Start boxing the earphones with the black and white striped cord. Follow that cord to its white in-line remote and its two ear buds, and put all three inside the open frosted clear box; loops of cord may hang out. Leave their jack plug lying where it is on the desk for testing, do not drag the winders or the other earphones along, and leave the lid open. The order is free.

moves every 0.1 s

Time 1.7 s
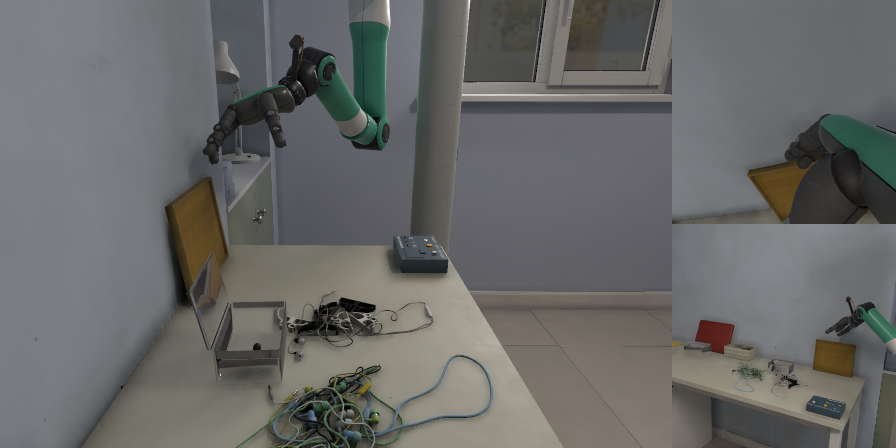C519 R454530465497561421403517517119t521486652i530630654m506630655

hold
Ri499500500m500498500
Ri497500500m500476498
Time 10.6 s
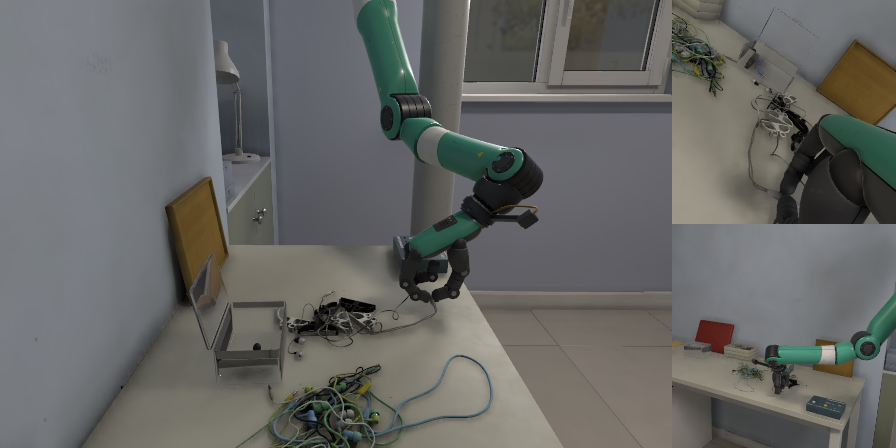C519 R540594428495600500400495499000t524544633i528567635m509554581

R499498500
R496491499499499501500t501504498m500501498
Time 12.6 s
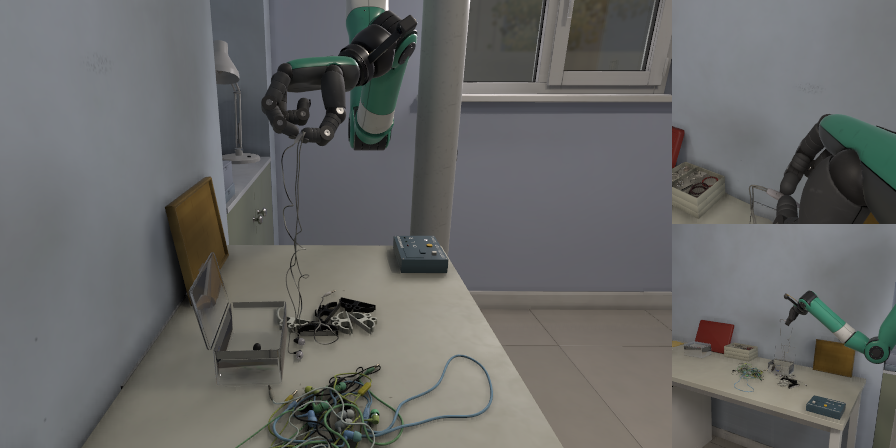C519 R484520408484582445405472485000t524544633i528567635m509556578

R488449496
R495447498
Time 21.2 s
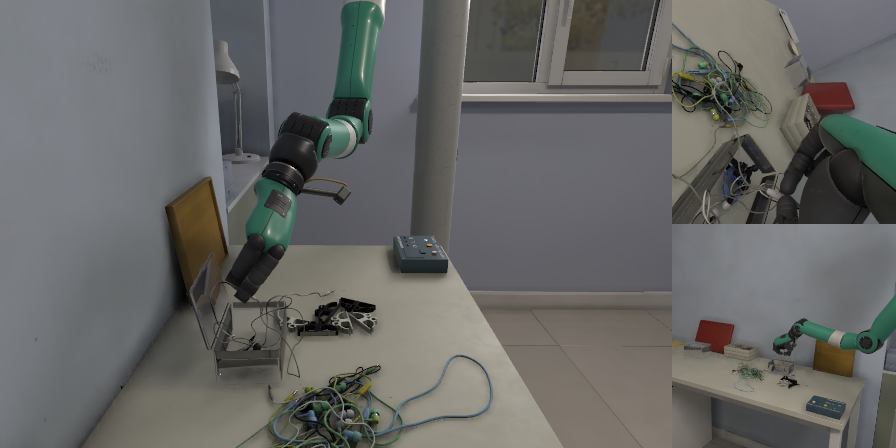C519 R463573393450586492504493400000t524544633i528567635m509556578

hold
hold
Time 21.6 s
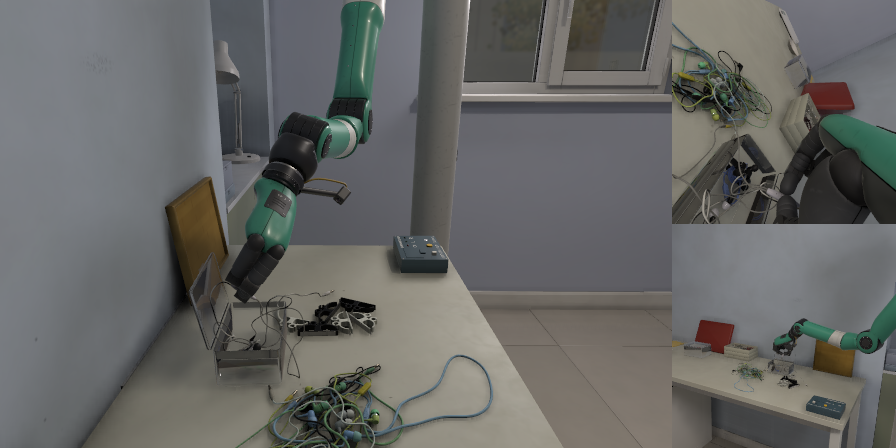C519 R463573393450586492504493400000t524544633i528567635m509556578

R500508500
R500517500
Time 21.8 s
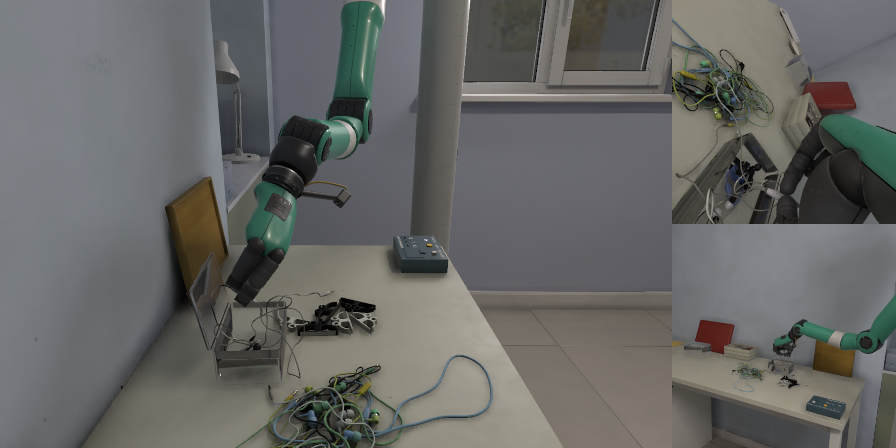C519 R463574393451587492504493400000t524544633i528567635m509556578

R500524500
R500527500
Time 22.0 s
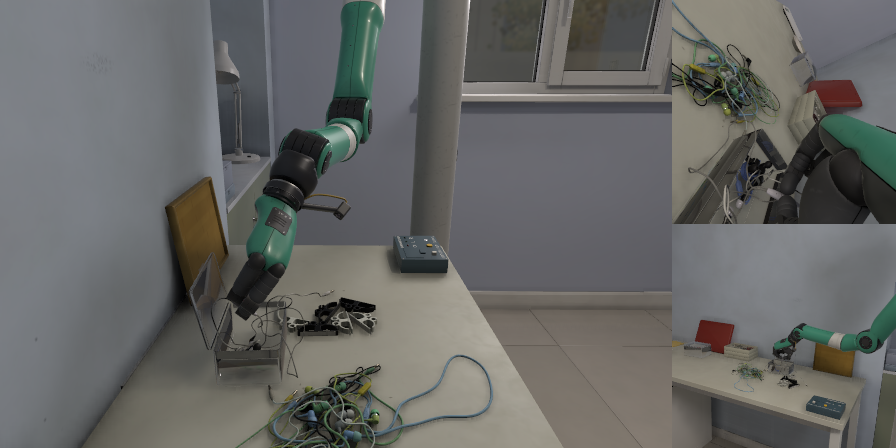C519 R463580393451587492504493400000t524544633i528567635m509556578

R500524501
R500519501
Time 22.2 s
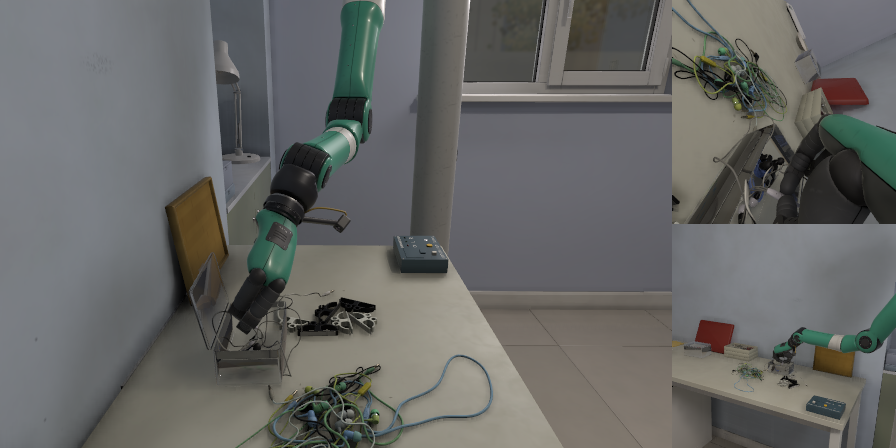C519 R463586394450586492504493400000t524544633i528567635m509556578

R501515500
R500512500
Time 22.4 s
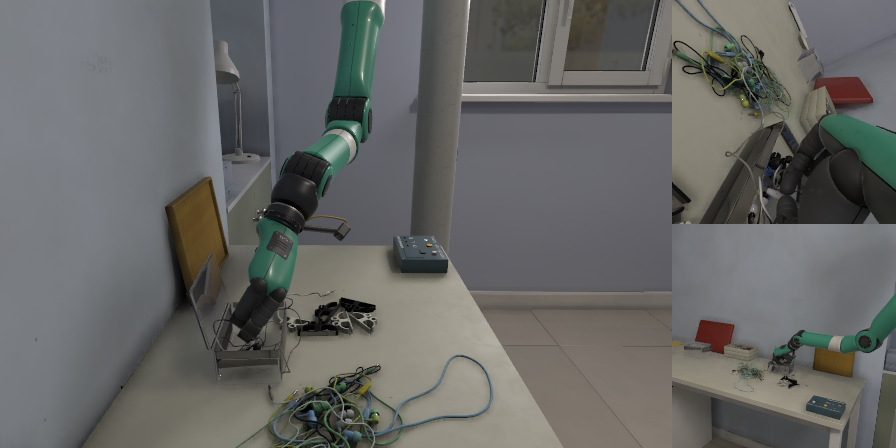C519 R463590393450586492504493400000t524544633i528567635m509556578

R500507501
hold
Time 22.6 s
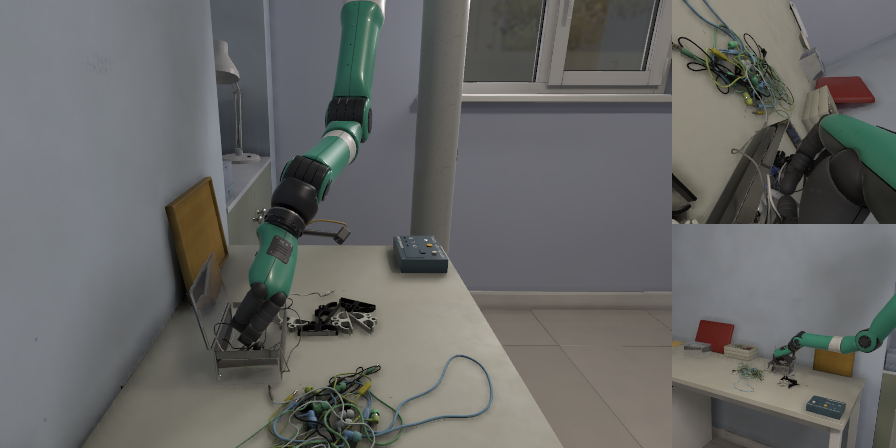C519 R463591394450586492504493400000t524544633i528567635m509556578

hold
hold
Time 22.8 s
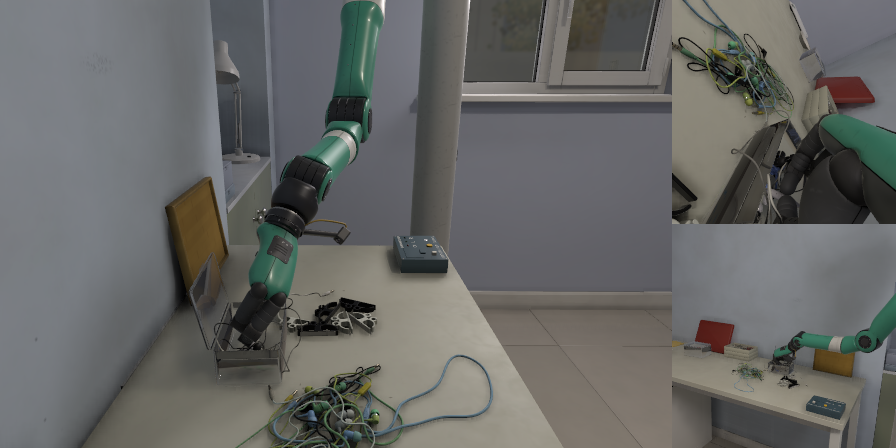C519 R463591394450586492504493400000t524544633i528567635m509556578

hold
Ri500497498m500500502
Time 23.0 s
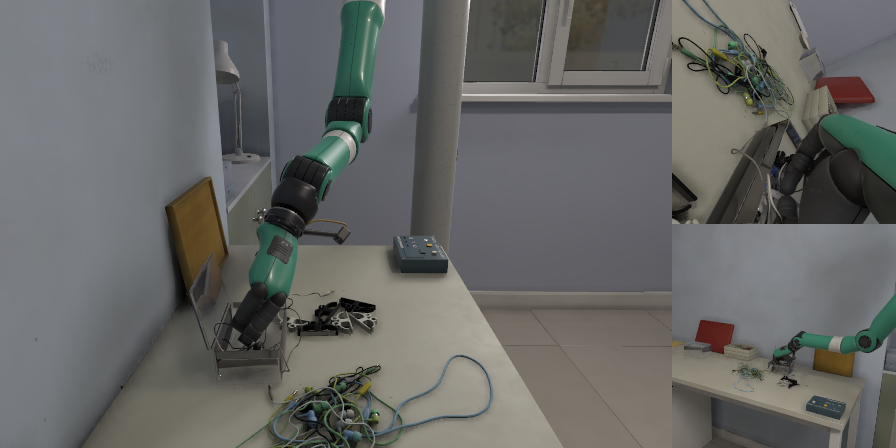C519 R463591394450586492504493400000t524544633i528567635m509556578

Rt500500499i499503499m500499507
Rt500497500i499508500m500498510
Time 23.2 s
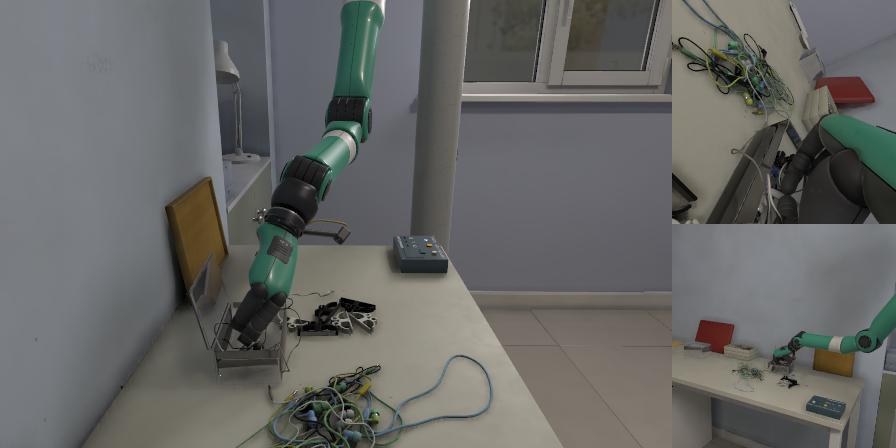C519 R463591394450586492504493400000t524544633i527568635m509555583

Rt500496500i499509500m500499507
Rt500496501
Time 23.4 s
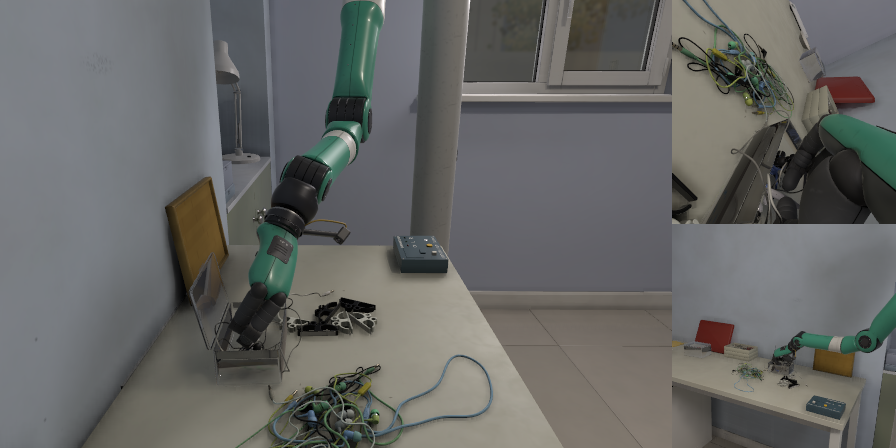C519 R463591394450586492504493400002t524542633i527575635m509554588

Rm500500503
Rm500500505
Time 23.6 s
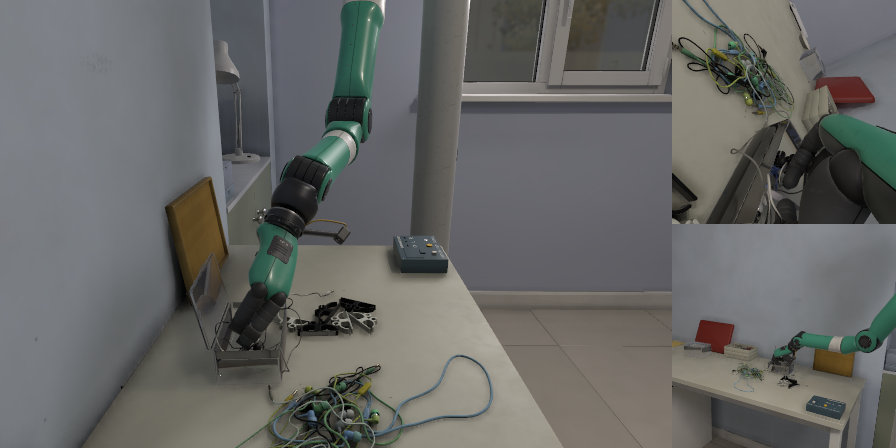C519 R463591394450586492504493400004t524540633i527576635m509554589

hold
R500494499
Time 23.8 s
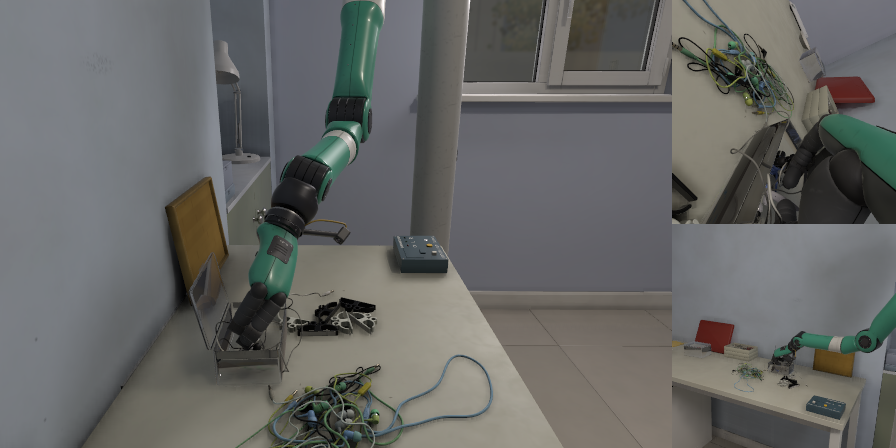C519 R463591394450587492504493400005t524540633i527576635m509554592

R500486499
R501479501
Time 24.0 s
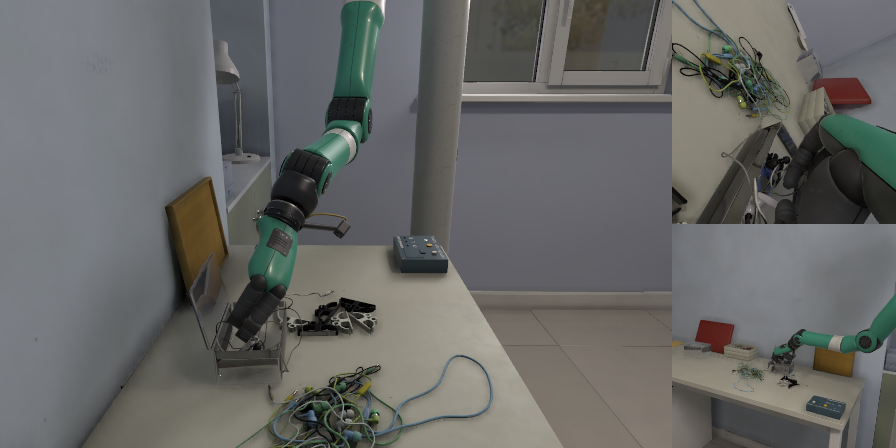C519 R463587393451586492504493400005t524540633i527576635m509554593

R502475503
R506473507497500499500
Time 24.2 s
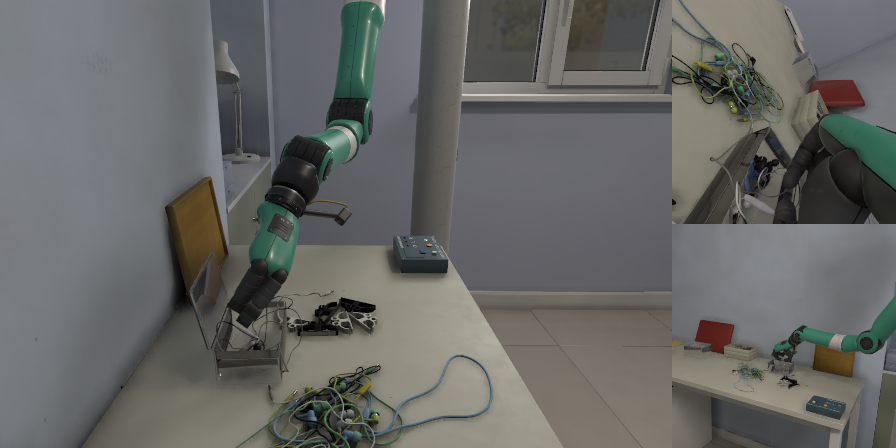C519 R463582394451587492504493400005t524540633i527576635m509554593

R511471514492502496500
R516471522488503494500t500494500i499506500
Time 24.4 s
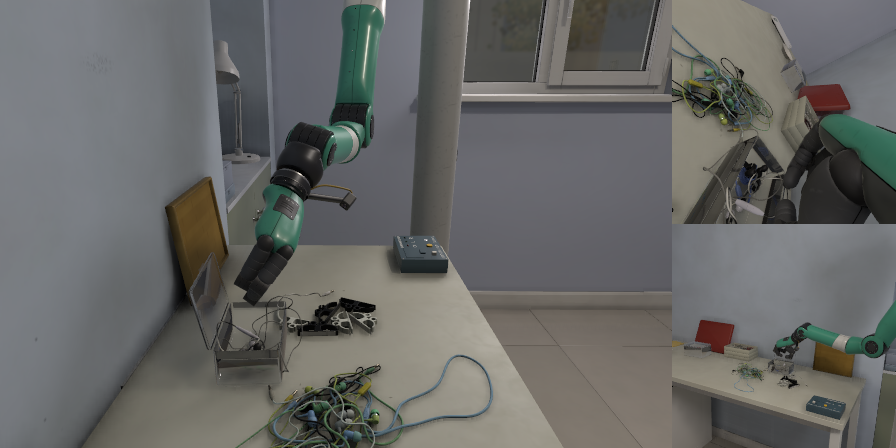C519 R467574398454587485502484401005t524540633i527576635m509554593

R520469527486503493500t500489500i498511500
R523468529485504492500t500488500i498514500
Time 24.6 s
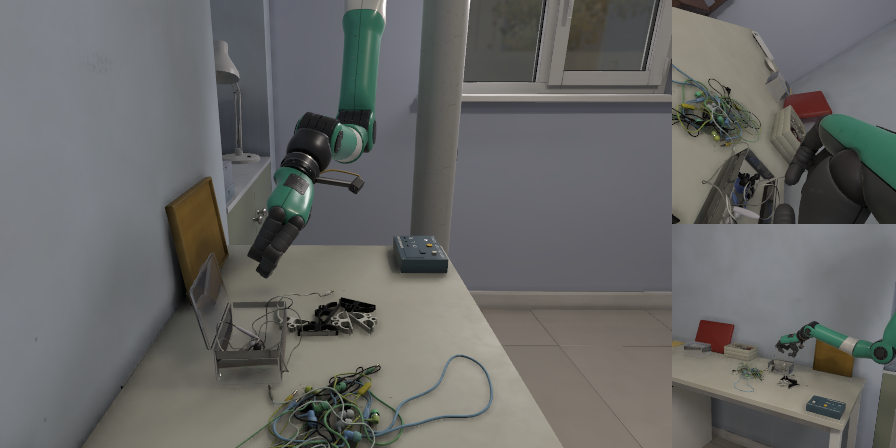C519 R472567404458588476499473404016t524533633i525584635m509554593

R524467530485504492500t500490500
R523469529486504493500
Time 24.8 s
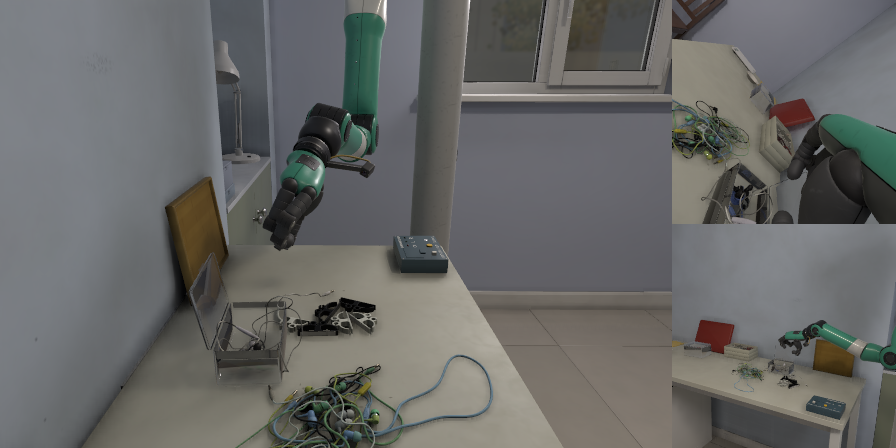C519 R476562408462587469495465406023t524528633i525590635m509554593

R521472527486504493500i500501500
R517478521489503494500
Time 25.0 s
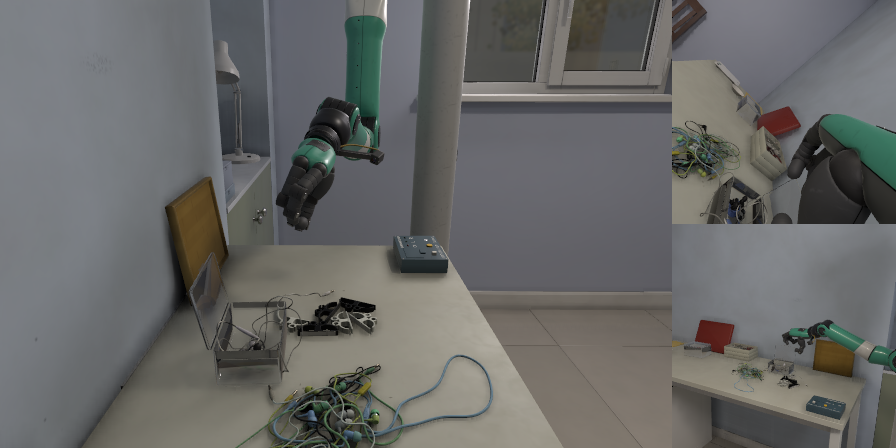C519 R482554415466585459490454412027t524526633i525591635m509554593

R511485514493502496500
R506492507496501498500
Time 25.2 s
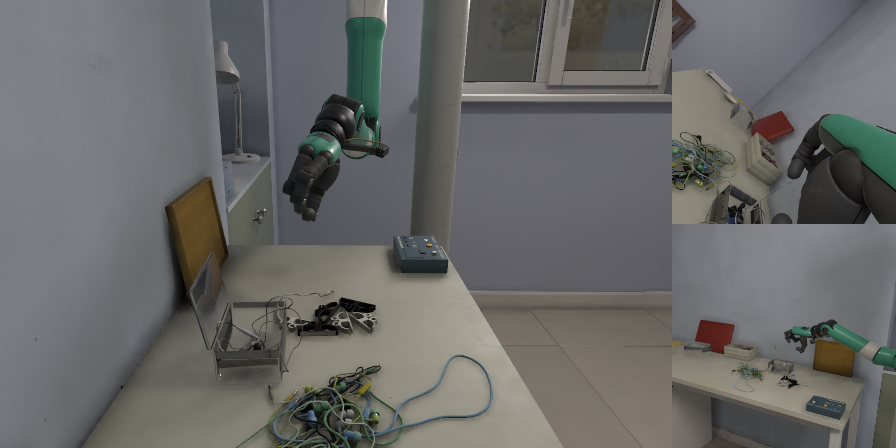C519 R484551418468584456487450414027t524525633i525591635m509554593

R503497503
hold
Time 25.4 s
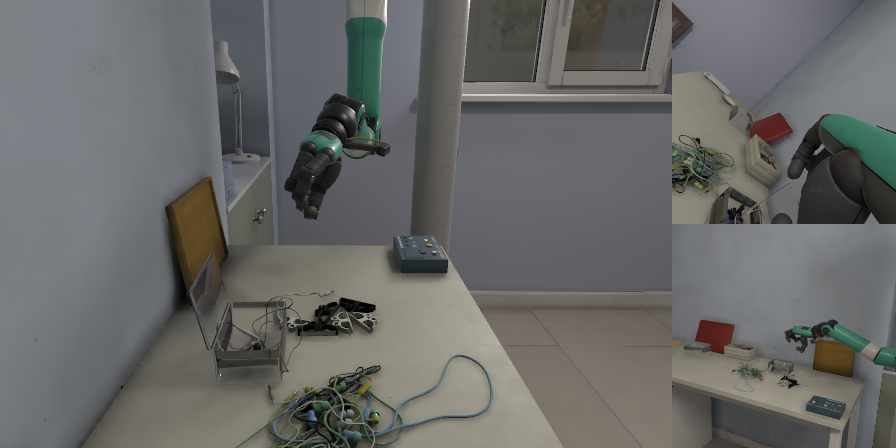C519 R485551418468584455487450415027t524525633i525591635m509554593

hold
hold
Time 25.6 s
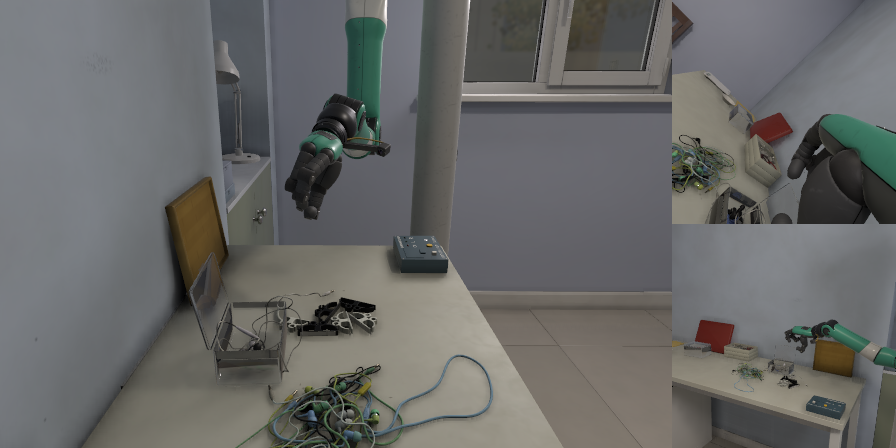C519 R485551418468584456487450415027t524525633i525591635m509554593

hold
hold
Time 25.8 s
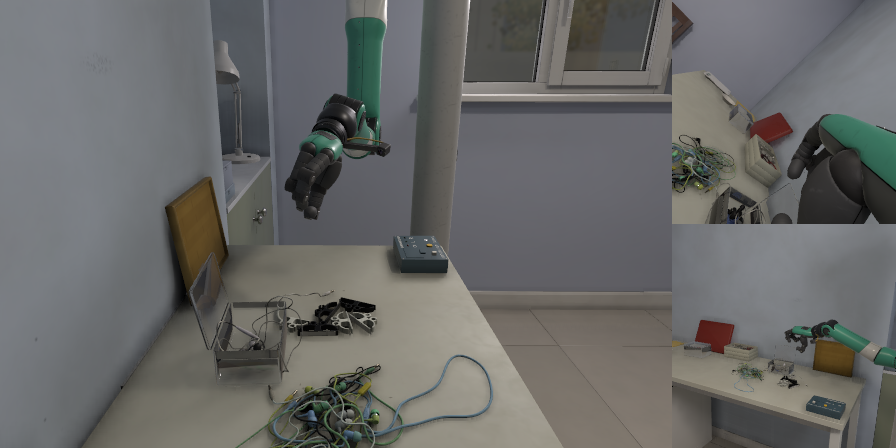C519 R484551418468584456487450415027t524525633i525591635m509554593

hold
hold
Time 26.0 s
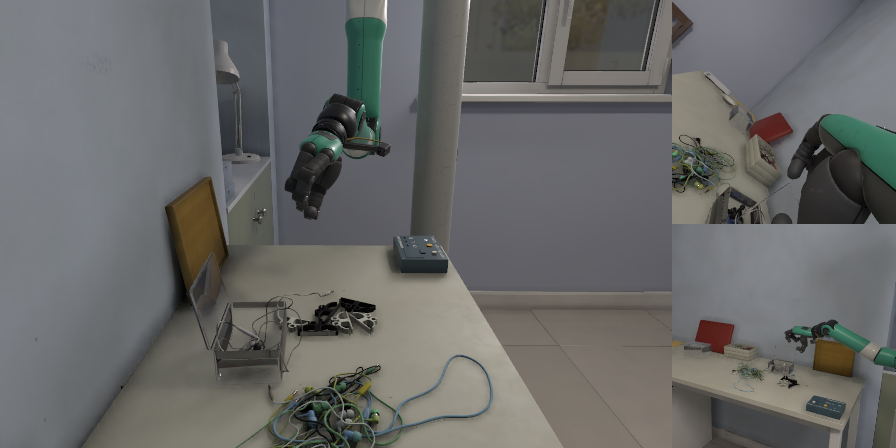C519 R484551418468584456487450415027t524525633i525591635m509554593

done
